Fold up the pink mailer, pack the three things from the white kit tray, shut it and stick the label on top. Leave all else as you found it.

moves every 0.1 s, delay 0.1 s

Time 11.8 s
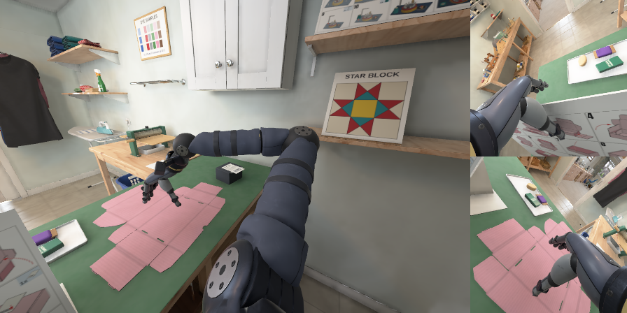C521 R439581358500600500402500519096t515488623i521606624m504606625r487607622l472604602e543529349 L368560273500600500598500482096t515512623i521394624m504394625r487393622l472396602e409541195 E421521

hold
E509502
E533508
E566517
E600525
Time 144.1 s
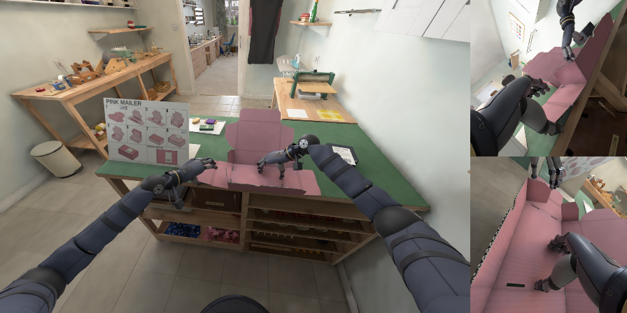C542 R540632370500600502408499539078t515498624i520591625m503591625r487593622l473593608e599593293 L471625364533580550433557453079t517502624i521408626m504408625r487408622l472406608e392611266 E502542

L506480510498510502500t497495501
L505485507499508501500t496494501
Lt496494500
Lt495494500
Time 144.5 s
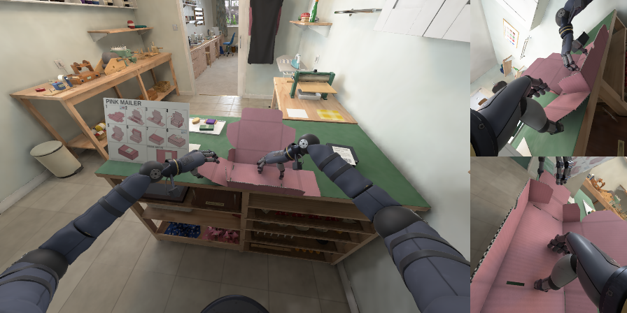C542 R540632370500600502408499540078t516498624i520592625m502591624r487593622l473593608e599593293 L473619366537582544427555459078t517501625i521408626m504408625r487408622l472406608e391605273 E502542

hold
L501500504500501501500
L503493505499508502500t495496500
L507485506499515502500
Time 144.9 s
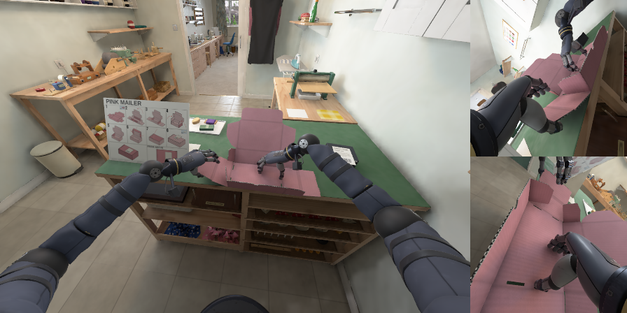C542 R540632370500600502408499540078t516499624i521592625m502591624r487593622l473593608e599593293 L473618366537582543426554460075t516498624i521408626m504408625r487408622l472406608e391605274 E502542

L512479507499518502500
L519476506498517503500
L528473501498514504500
L537472497498512505500t500499500
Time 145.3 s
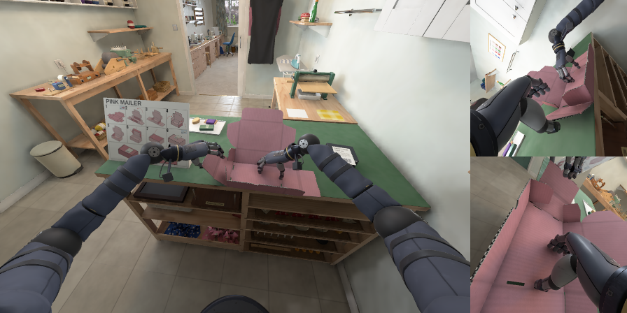C542 R540632370500600502408499540078t516499624i521592625m502591624r487593622l473593608e599593293 L481607366543585531416550480073t512496624i521408626m504408625r487408622l472406608e397599287 E502542

L544476494498511505500t501500500
L547482494498510505500t502500500
L549491493499510505500
L543497494499509504500t503500501
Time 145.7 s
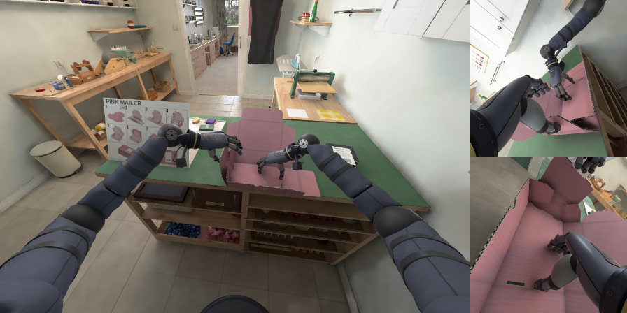C542 R540632370500600502408499540078t516499624i521592625m502591624r487593622l473593608e599593293 L497599363541588524411544491075t512498624i521408626m504408625r487408622l472406608e405595296 E502542

L511501500499504500500
L475502506500498496500t503499501
L453506507501492494500t503499500
L450510504501489495500
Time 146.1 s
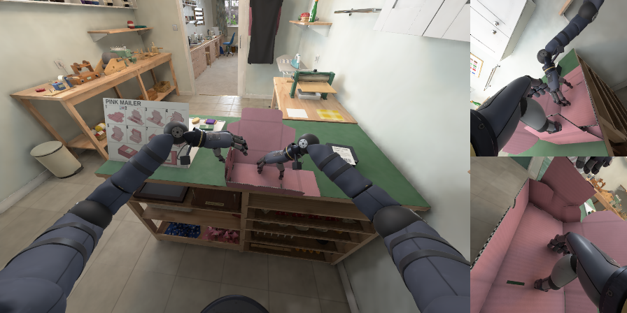C542 R540632370500600502408499540078t516499624i521592625m502591624r487593622l473593608e599593293 L494599362543587524412546492075t515498625i521408626m504408625r487407622l472406608e405596296 E502542

L455515499500486497500
L461519494500484498500
L468522488500482499500t499501500
L475521486500483500500e470497463
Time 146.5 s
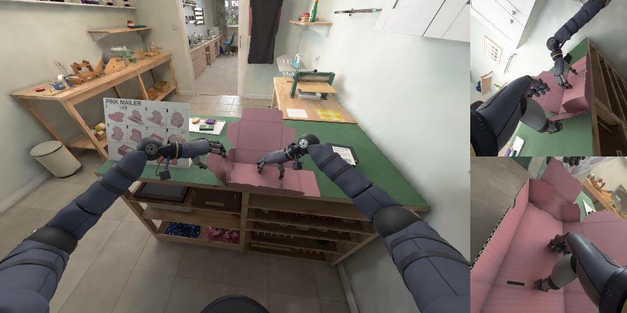C542 R540632370500600502408499540078t516499624i521592625m502591624r487593622l473593608e599593293 L478605360541585533417550476075t516498625i521408626m504408625r487407622l472406608e393599284 E502542

L487513491500490501500
L496506498
hold
L501502503499500500500
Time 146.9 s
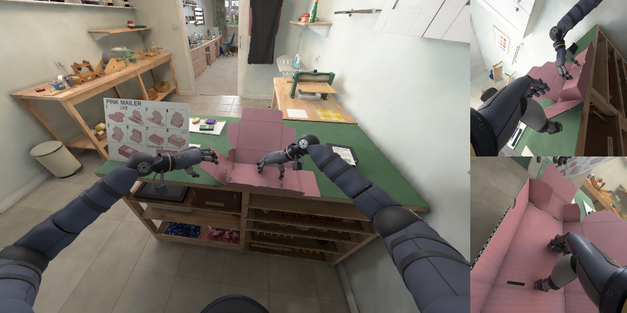C542 R540633370500600502408499540078t516499624i521592625m502591625r487593622l473593608e599593293 L472609356536585538420549465076t515499625i521408626m504408625r487407622l472406608e385598274 E502542

L501501503
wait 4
L502501502
hold
L501501502
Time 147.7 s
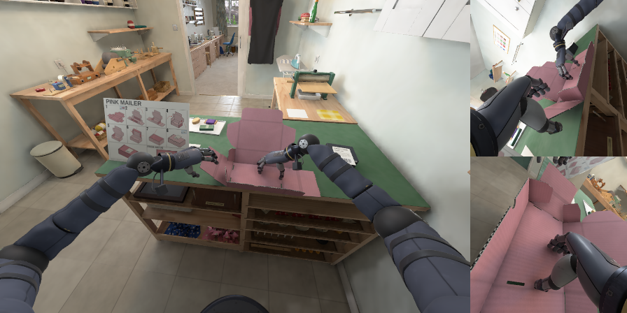C542 R540632370500600502408499540078t516499624i521592625m502591625r487593622l473593608e599593293 L473609356536585538420549465076t515499625i521408626m504408625r487407622l472406608e385598274 E502542

hold
hold
R504512498499503501500 L497502504496494495500
R506505500500508503500 L493502505493489490500
R508499501501510504500 L491501505492487489500
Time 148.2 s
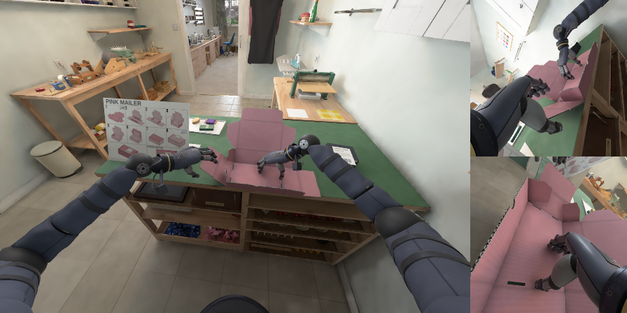C542 R541632369499600502410499543077t514500624i521592625m504593625r487593622l473593608e600593292 L472609356538585537425552459076t515499625i521408626m504408625r487407622l472406608e385598272 E502542

R509495501502511505500t501503500 L491500504492487489500i500499500
R510494501502511506500t501499500i500501500 L491501502491487488500t500495500i500501500m500501500
R512495500501511505500t500498500m500501500l500502499 L492501501491486488500t500499500i500500499m501500500
R516497498500512504500 L492501502492486489500t500497500i500501500m500501500
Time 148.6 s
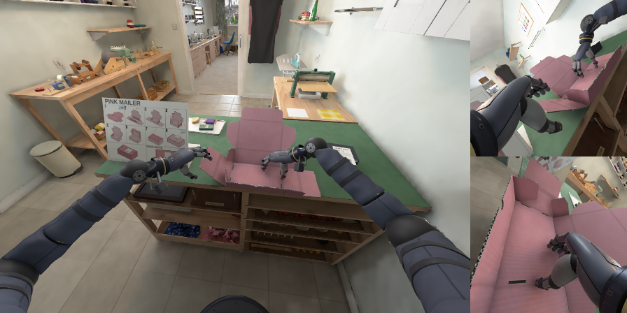C542 R544630369493600504418492556075t515502625i521592625m504592626r487593622l473593608e604595287 L467609357546582534444557439074t515497625i521408626m504408625r487407622l472406608e383600267 E502542

R520499496499513505500t500498500i500502500m500502500r500501500l500503499 L492502502492486489500t500502500i500499500m500499500
R524499495498513505500 L493502502491487489500
R526500494498513505500t500498500i500502500m500502500r500502500l499504498 L494502501491487489500
R527500495498513505500 L494502501492486489500
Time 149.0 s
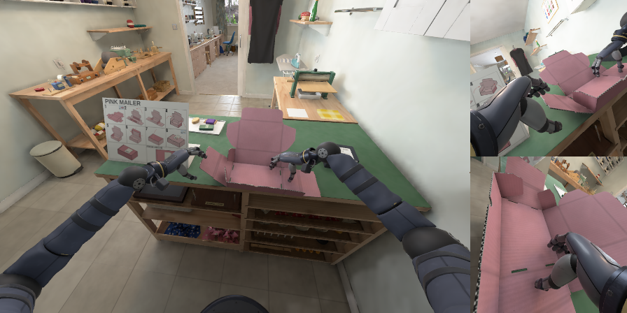C542 R553630368487599504431488571079t515500625i521594625m504594626r487594622l473595607e610595281 L465609358552578534467555423075t515498625i521408626m504408625r487407622l472406608e385605262 E502542

R527500495498514505500t500498500i500502500m500502500r500502500l500502499 L494502501492486490500
R524500498498514505500e515496484 L494502501492487490500
R521501500498514505500t500498500i500502500m500502500r500502500l499504498 L495502501492487491500
R518500502499515505500t500499500 L496502501492488492500
